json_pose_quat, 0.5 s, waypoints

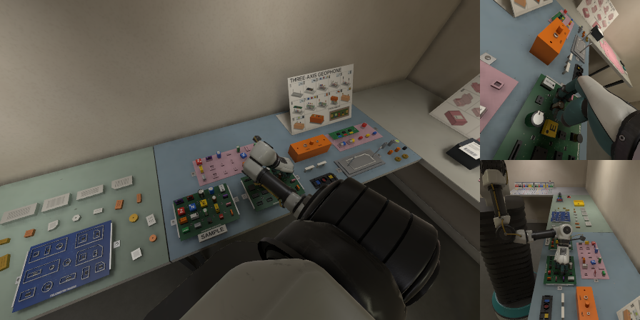R 279 -495 40, -5 2 -100, -40 -92 0, 8, tips 15 34 123, 24 56 125, 6 59 125, -10 43 56, -22 42 51. Base. Head -41 52. Camera 46 -53 737, 47 -41 -78, -66 -75 0
{"arm": {"position": [0.279, -0.495, 0.040], "rotation": [0.003, -0.979, 0.205, 0.026], "gripper": 0.008, "thumb": [0.015, 0.034, 0.123], "index": [0.024, 0.056, 0.125], "middle": [0.006, 0.059, 0.125], "ring": [-0.010, 0.043, 0.056], "little": [-0.022, 0.042, 0.051]}, "base": [0.000, 0.000, 0.000], "head": [-0.720, 0.900]}

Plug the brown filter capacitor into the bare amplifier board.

{"arm": {"position": [0.276, -0.493, 0.026], "rotation": [0.007, -0.978, 0.205, 0.028], "gripper": 0.000, "thumb": [0.018, 0.057, 0.115], "index": [0.021, 0.044, 0.120], "middle": [0.006, 0.046, 0.119], "ring": [-0.010, 0.042, 0.056], "little": [-0.021, 0.041, 0.051]}}
